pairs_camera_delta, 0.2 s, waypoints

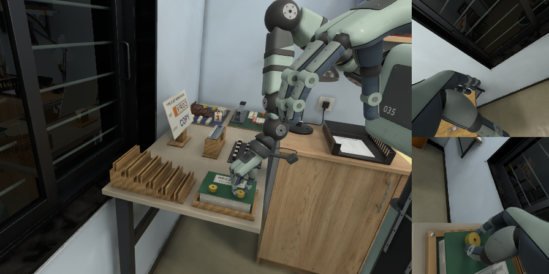R 99 154 733, -8 92 39, -89 12 -45, 9, tips 13 25 104, 12 56 106, 5 37 53, -9 36 47. L 125 -28 264, -8 91 40, 99 1 17, 81, tips 13 10 103, 18 -89 104, 3 -89 105, -11 -90 102. Base. Camera 1315, 8 -91 -40

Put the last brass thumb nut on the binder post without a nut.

R: position x=+1 y=+2 z=-1 rotation rx=-0.9 ry=+16.0 rz=+7.0 grip=-9 thumb thumb_x=+1 thumb_y=+6 thumb_z=-2 index index_x=+1 index_y=-9 index_z=-3 middle middle_x=+0 middle_y=+1 middle_z=-1 ring ring_x=+0 ring_y=+0 ring_z=+0 | L: position x=+0 y=+0 z=+0 rotation rx=+0.0 ry=+0.0 rz=+0.1 | base forward=+0 left=+0 turn_left=+0.0
